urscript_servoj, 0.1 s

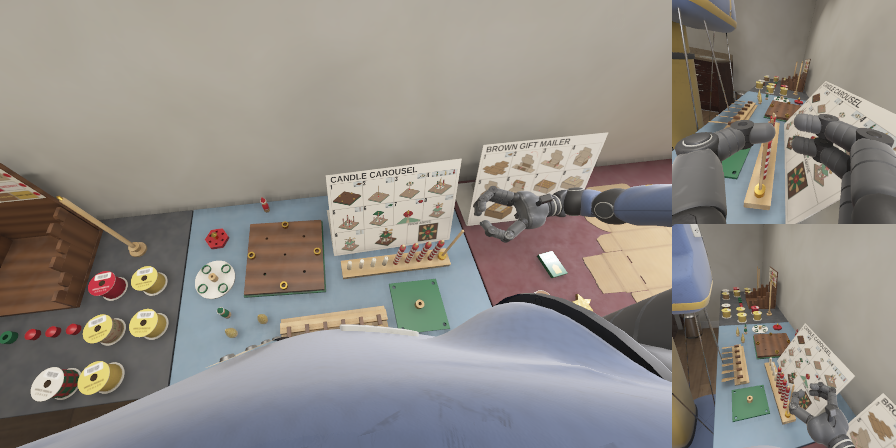R joints 84 81 -141 95 10 73 127, 468 -466 239, 0 99 -11, 99 1 11, 20, tips 0 -22 159, 15 21 160, -15 21 160. Torso joints 894. Base. Camera 119 -19 931, 48 -6 -88, -12 -99 -1
servoj([1.4607, 1.4184, -2.4539, 1.6666, 0.1796, 1.2785, 2.2244])
rq_move(222)
set_thumb([0.000, -0.022, 0.159])
set_index([0.015, 0.021, 0.160])
set_middle([-0.015, 0.021, 0.160])
set_torso([0.894])
set_base([0.000, 0.000, 0.0000])

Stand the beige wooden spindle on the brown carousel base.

servoj([1.3215, 1.4030, -2.3626, 1.6327, 0.3020, 1.3039, 2.3212])
rq_move(221)
set_base([0.000, 0.000, -0.0001])
